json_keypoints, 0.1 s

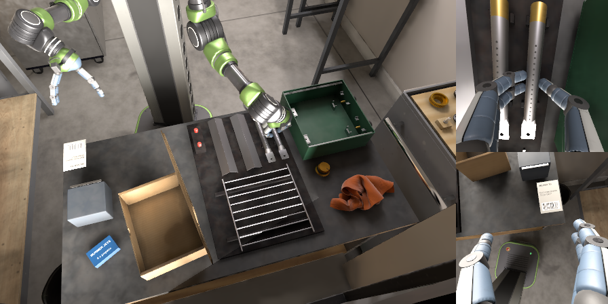R 373 -143 219, 48 13 -87, 26 -97 0, 126, tips 0 -75 146, 12 74 147, -12 74 147. L 348 536 29, -19 0 -98, -30 95 5, 19, tips 0 19 146, 12 -17 147, -12 -17 147. Base. Camera 1008 386 982, -50 -2 -86, -5 100 0
{"right": {"points": [315.1, -158.2, 322.8, 354.3, -72.2, 218.8, 391.7, -213.4, 218.8], "thumb": [0.0, -74.9, 145.6], "index": [11.5, 73.7, 146.7], "middle": [-11.5, 73.7, 146.7]}, "left": {"points": [371.5, 536.2, 147.0, 342.5, 554.1, 30.4, 354.0, 517.3, 28.3], "thumb": [0.0, 19.1, 146.0], "index": [11.5, -16.7, 146.8], "middle": [-11.5, -16.6, 146.7]}, "base": [0.0, 0.0, 0.000]}

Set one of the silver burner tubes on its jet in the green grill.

{"right": {"points": [315.2, -157.7, 322.9, 354.4, -71.7, 218.9, 391.8, -212.9, 218.9]}, "left": {"points": [371.5, 536.1, 146.2, 344.9, 545.8, 29.1, 351.1, 525.9, 27.9], "thumb": [0.0, 0.7, 136.4], "index": [11.5, -5.0, 140.8], "middle": [-11.5, -4.1, 140.7]}, "base": [0.0, -0.1, 0.000]}
